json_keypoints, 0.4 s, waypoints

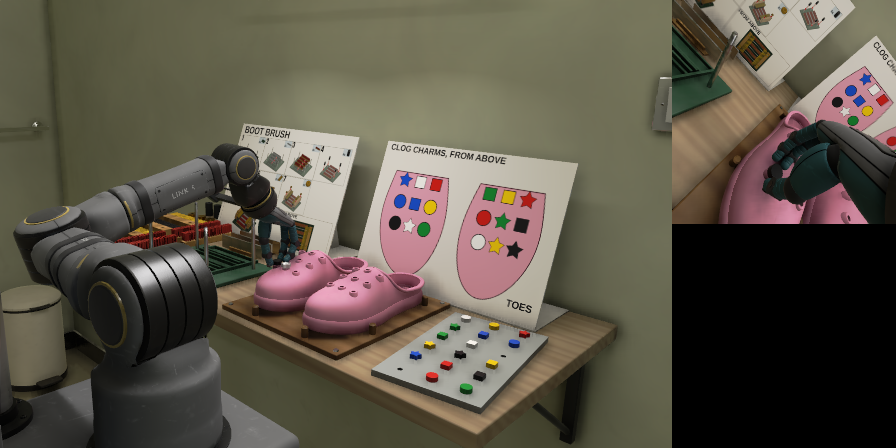R 480 296 80, 0 0 -100, 100 1 0, 20, tips 13 22 105, 21 54 105, 5 55 105. Base. Camera -238 -530 420, 71 67 -24, 69 -72 3
{"arm": {"points": [480.2, 295.6, 199.6, 460.1, 295.5, 79.6, 500.2, 295.8, 79.5], "thumb": [12.6, 21.9, 104.7], "index": [20.6, 54.4, 104.9], "middle": [5.1, 54.7, 104.7]}, "base": [0.0, 0.0, 0.000]}

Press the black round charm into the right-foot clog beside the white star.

{"arm": {"points": [480.1, 294.4, 210.5, 463.6, 294.8, 89.9, 504.0, 295.1, 91.2], "thumb": [12.6, 22.6, 104.4], "index": [19.6, 54.8, 105.1], "middle": [5.1, 54.7, 105.0]}, "base": [0.3, -0.4, 0.000]}
